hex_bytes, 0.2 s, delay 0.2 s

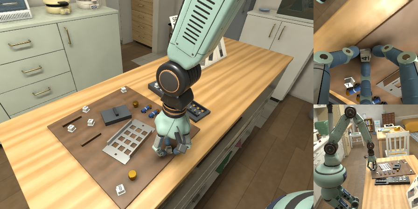R 55 438 332, 0 100 0, -93 0 36, 27, tips 0 -21 146, 19 11 146, -19 10 146. Base. Camera 467, 3 63 78, 100 -4 0

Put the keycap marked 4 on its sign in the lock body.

800800800800800800EA78008168007D67EA80181F7EF802800800800
